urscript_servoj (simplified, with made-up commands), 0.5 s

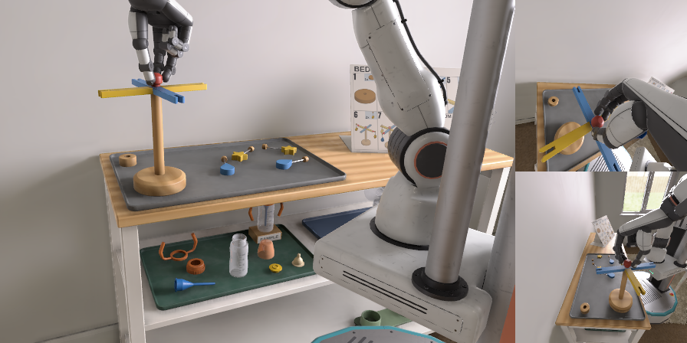R joints -41 22 65 -82 127 58, 608 268 279, 0 1 -100, 41 -91 -1, 26, tips 19 42 177, 34 90 177, 8 88 177, -15 61 80, -31 60 72. Torso joints 325. Camera -208 819 431, 62 -69 -36, -73 -68 4
servoj([-0.7195, 0.3845, 1.1283, -1.4303, 2.2156, 1.0113])
rq_move(206)
set_thumb([0.019, 0.042, 0.177])
set_index([0.034, 0.090, 0.177])
set_middle([0.008, 0.088, 0.177])
set_ring([-0.015, 0.061, 0.080])
set_little([-0.031, 0.060, 0.072])
set_torso([0.325])

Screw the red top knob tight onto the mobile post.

servoj([-0.6867, 0.1295, 1.4687, -1.0987, 1.5613, 0.8451])
rq_move(195)
set_thumb([0.020, 0.040, 0.176])
set_index([0.033, 0.093, 0.177])
set_middle([0.008, 0.092, 0.177])
set_ring([-0.014, 0.060, 0.079])
set_little([-0.032, 0.060, 0.072])
